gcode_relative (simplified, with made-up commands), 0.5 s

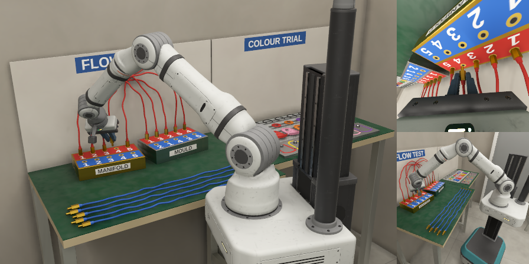R 401 -614 911, -30 -57 -76, 93 -34 -11, 14. Base. Camera 451 1033 1532, -22 -91 -35, -97 24 -2

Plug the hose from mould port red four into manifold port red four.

G91 G1 X-11.8 Y-26.4 Z-11.5 A-6.6 B-2.2 C0.4 S0.5
